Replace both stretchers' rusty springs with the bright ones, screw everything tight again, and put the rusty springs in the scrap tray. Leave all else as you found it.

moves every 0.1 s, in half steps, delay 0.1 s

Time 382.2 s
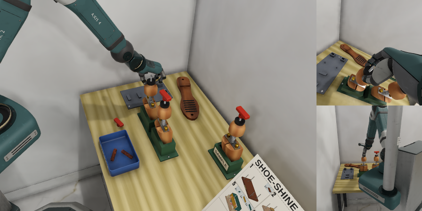C544 R504670465493597525596500527029t512526624i523567625m504572625e437549410

Rt502493500i499508500m500506500
Rt502495501i498509500m500502500
Rt502497501i499504500m500499500
hold
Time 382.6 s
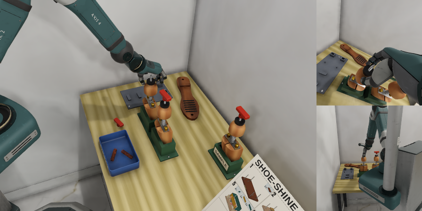C544 R504670465493597525596500527043t514519624i521576625m504577625e437550410

Rt501500500i500499500
R502494499
R502476499
R500464493498500501500
R502470477496500500500
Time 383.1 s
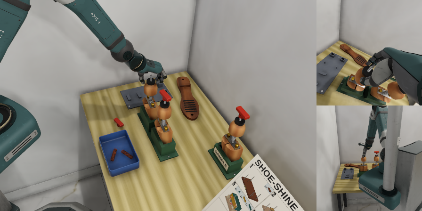C544 R504668465493597525596500527042t515518624i521576625m504576625e436548410

R506486461491500501500
R504506446487496501500
R493526436484492501500
R471540435481484500500
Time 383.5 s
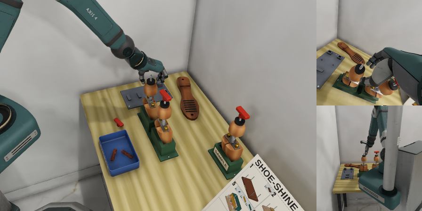C544 R504665457492598519596502528042t515518624i521576625m504576625e434546405

R454552441478478499500
R443568458478472499500
R440582476480468498500
R439594500482464497500
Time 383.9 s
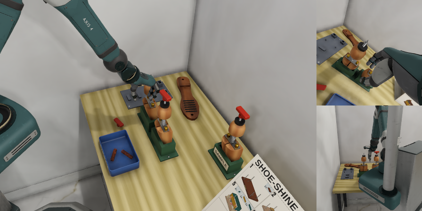C544 R496676444491600503591506541042t515518624i521576625m504576625e436547405

R437600520486464497500
R437600539492468495500
R439598550501476494500
R441594556508486495500
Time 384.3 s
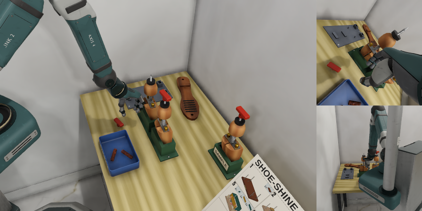C544 R483697447495599491578509562042t515518624i521576625m504576625e444557416

R447582554514492496500
R458560543514498496500
R472538527511500498500
R485518514
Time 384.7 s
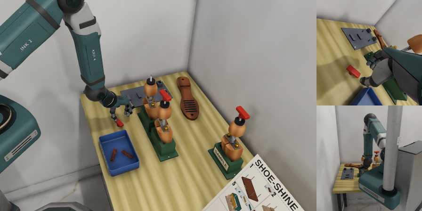C544 R472714457499600498573502568042t515518624i521576625m504576625e448573430

R494506506503500501500
hold
hold
R495510503501502502500t501501500
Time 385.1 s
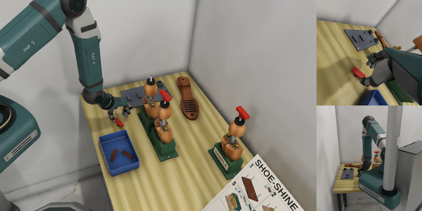C544 R470717459499600501573500568042t515518624i521576625m504576625e448576432

R492524505t501507499i500496500m500498500
R493534507504502502500t500502500i500497500m500497500
R494536506t501509499i500495500
R495532503t500498500i500501500m500501500
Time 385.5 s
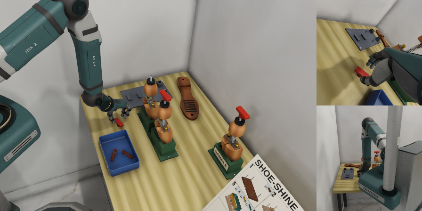C544 R469721460498600502574500567036t515522624i521573625m504574625e449580435

R497524499i500501500m500500501
R500514500
Rm500499500
hold
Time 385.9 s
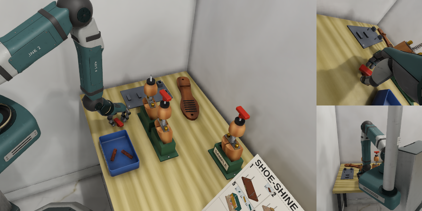C544 R468726460498600503574500567037t515521624i521573625m504574626e450586436

hold
Rt500511500i500489500m500488500
hold
Rt500510500i500488500m500488500
Rt500507501i500495500
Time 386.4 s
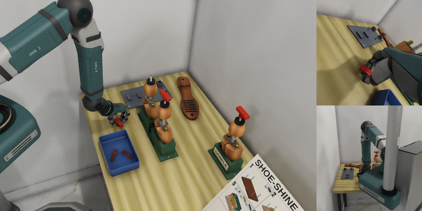C544 R468727460498600503574500567022t515528624i521565625m504565626e450586436

Rt500498500i500499500m500499500
Rt500504499i500498499m500499499
Rt501509497i500495498m500497498
Rt501513496i499493498m501496498
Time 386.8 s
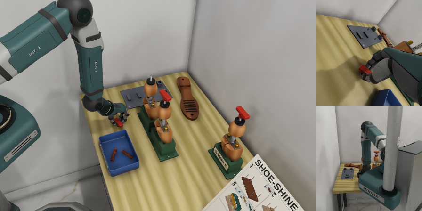C544 R468726460498600503574500567018t515529625i521562625m504561626e450586436

R500488500t501511496
R500468500t501512496i499492497m500494498
R507442503500502500500i500491497
R520414509
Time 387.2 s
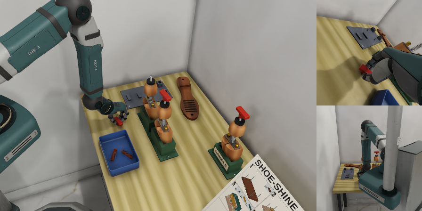C544 R468723460498600503574500567015t516531624i521562625m504561625e449583436

R529396513i500492498
R536388516
R538386516499502498500
R541386517
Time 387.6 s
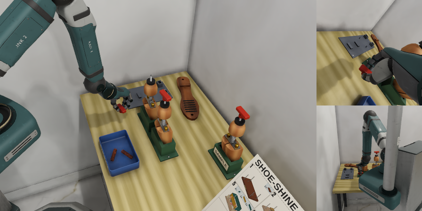C544 R474703463498600503575499566015t516531624i521561625m504560625e442564427

R541386517
R541386517498502501500
R545388515500504500500
R549392510500506500500
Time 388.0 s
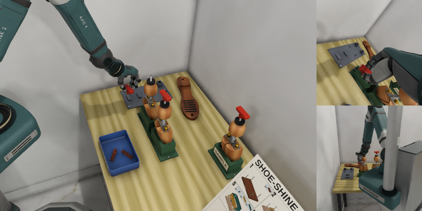C544 R483678467499600502576500565015t516531624i521561625m504560625e432549415

R558400502500508500500
R566412492500512500500
R564432486501512502500
R554452485501512502500
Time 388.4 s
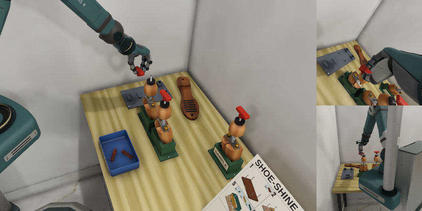C544 R494657467499600502580500560015t516531624i521561625m504560625e426542406

R538482486501510502500
R526510489
R515520493500502500500
R505512497
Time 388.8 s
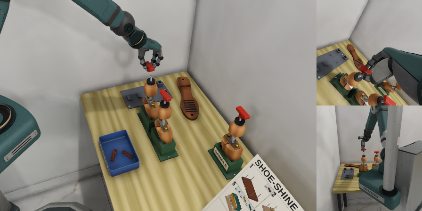C544 R503651465498600503584500555015t516531624i521561625m504560625e428542405

hold
hold
hold
R501510502t500512497m501495498
